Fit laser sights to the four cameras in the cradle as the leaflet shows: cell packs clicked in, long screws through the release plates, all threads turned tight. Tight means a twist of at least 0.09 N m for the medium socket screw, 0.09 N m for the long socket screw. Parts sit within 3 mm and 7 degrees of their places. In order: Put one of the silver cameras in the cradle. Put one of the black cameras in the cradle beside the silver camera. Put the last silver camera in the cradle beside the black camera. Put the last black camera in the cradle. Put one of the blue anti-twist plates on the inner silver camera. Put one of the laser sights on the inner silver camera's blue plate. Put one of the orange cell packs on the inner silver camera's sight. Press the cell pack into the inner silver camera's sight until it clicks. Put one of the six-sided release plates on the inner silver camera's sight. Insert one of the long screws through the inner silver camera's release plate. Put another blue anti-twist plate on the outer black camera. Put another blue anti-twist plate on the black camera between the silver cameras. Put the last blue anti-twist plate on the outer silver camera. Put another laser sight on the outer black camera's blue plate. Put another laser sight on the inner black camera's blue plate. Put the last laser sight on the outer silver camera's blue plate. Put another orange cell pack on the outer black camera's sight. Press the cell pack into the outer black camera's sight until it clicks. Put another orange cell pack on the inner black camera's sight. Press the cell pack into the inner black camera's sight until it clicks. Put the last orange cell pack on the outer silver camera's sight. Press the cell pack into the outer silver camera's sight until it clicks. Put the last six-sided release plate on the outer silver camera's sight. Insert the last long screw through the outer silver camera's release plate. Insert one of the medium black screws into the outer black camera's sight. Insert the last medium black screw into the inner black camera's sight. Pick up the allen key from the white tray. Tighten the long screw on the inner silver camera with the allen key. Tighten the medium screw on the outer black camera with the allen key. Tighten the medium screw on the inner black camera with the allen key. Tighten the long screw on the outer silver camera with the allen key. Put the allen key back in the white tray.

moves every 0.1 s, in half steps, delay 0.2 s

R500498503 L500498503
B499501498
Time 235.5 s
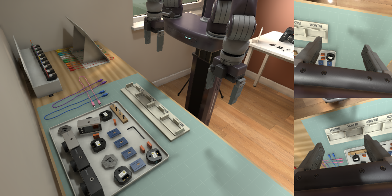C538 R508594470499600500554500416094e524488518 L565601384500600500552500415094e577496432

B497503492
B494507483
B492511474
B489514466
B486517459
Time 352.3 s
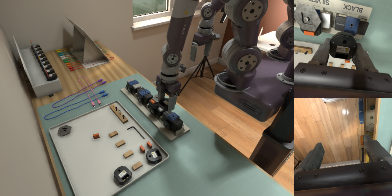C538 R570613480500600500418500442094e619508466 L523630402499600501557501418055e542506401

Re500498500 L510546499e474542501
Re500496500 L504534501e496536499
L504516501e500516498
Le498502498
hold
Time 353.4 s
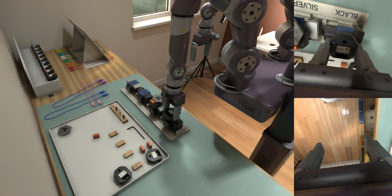C538 R569614480500600501418500442094e619508466 L527642400501600500557500418055e537515400

L502510500
L502508500
L502504500
hold
hold
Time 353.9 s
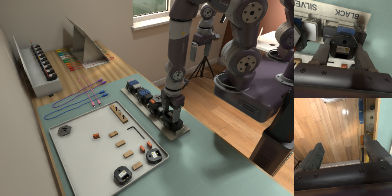C538 R569614480500600501418500442094e619508466 L527645401501600500557500418055e536518400

hold
L502498500500500500510
hold
hold
hold
L502486498
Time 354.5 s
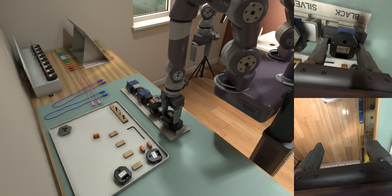C538 R569614480500600501418500442094e619508466 L527645401501600500557500418065e536519400

Re500500500 L502462498e508464497
Re500502500 L499440496502494500500e515446494
Re500504500 L496432487502484500500e536442491
L490448472500472500500e543464484
L480480453498456500500e516494472
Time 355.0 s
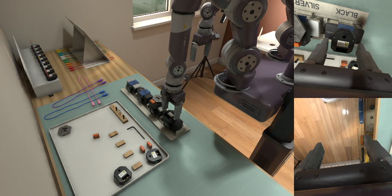C538 R569614480500600500418500442094e619508466 L526638400501600501558500419065e538512399

L470508437498438500500
L464526425498424500500
L461534416498418500500
L461536412498414500500
L463534416498416502500
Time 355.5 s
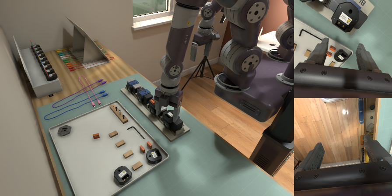C538 R569613480500600500418500442094e619508466 L519634387500600501589500454065e539510390

L466530425498424502500
L472536436498436502500
L478550453498454502500
L486556470498470502500
L496546485498486502500
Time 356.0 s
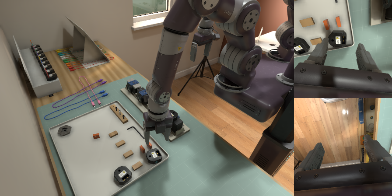C538 R570613480500600501418500442094e619508466 L509644366500600501597499526065e531521375

L501530496
hold
hold
hold
hold
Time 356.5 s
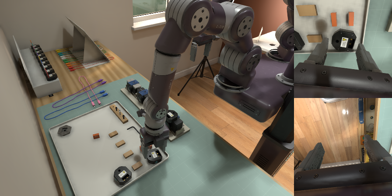C538 R569613480500600501418500442094e619508466 L507655361500600500592500539065e526531371

hold
hold
L502500500
hold
hold
hold
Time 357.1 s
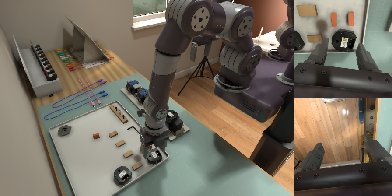C538 R569613480500600501418500442094e619508466 L507655361500600500592500539065e526531371

L502516502
L502532502502500498500
L502534500
L502528500
L502516500
L502502500500500502460
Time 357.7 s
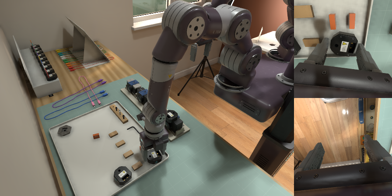C538 R569613480500600501418500442094e619508466 L507660362501600501592499539065e523536369

L504498501500500502460
L502498500500500500460
L502498500500500500490
L502498500500498500490
L502498500500498500490
